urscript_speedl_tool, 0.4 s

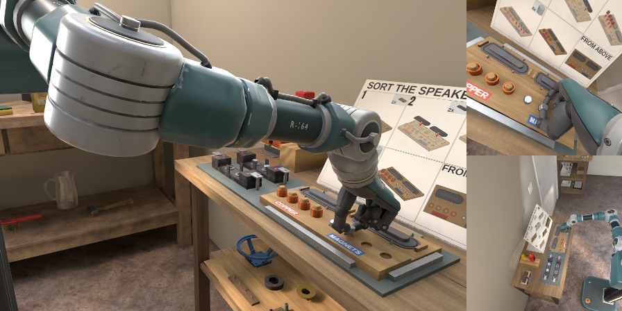R 208 306 554, -17 98 7, 87 11 49, 4, tips 18 33 106, 18 59 109, 6 45 63, -11 43 56, -22 42 51. Base. Camera 334, 0 28 96, 100 0 0

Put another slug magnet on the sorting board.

speedl(in_tool([-0.005, 0.004, 0.007, 0.00, 0.00, 0.00]), a=5)
rq_move(255)
set_thumb([0.000, 0.000, 0.000])
set_index([0.000, 0.000, 0.000])
set_middle([0.000, 0.000, 0.000])
set_ring([0.000, 0.000, 0.000])
set_little([0.000, 0.000, 0.000])
set_base([0.000, 0.000, 0.000])
